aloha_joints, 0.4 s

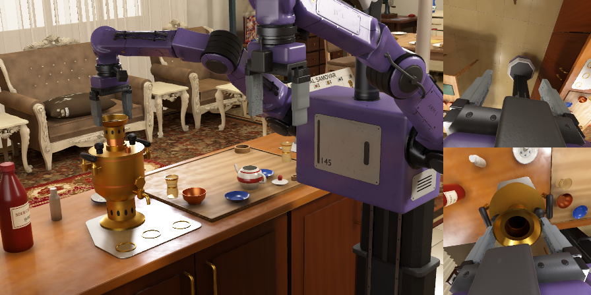R joints 135 0 -74 75 77 -108 55, 423 -579 1248, -1 0 -100, -100 -3 1, 89. L joints 140 -3 20 25 55 -156 78, 561 169 1409, 0 0 -100, 0 -100 0, 94. Torso joints 827. Base. Camera 1360 912 1684, -64 -71 -29, -74 68 -3
[2.448, -0.046, 0.341, 0.439, 0.961, -2.717, 1.368, 1.00, 2.352, 0.002, -1.287, 1.315, 1.351, -1.892, 0.958, 0.95, 0.827, 0.000, 0.000, 0.000]

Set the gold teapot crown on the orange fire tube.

[2.446, -0.046, 0.344, 0.432, 0.969, -2.729, 1.379, 1.00, 2.324, -0.009, -1.300, 1.343, 1.374, -1.871, 0.927, 0.90, 0.826, 0.000, 0.000, 0.000]
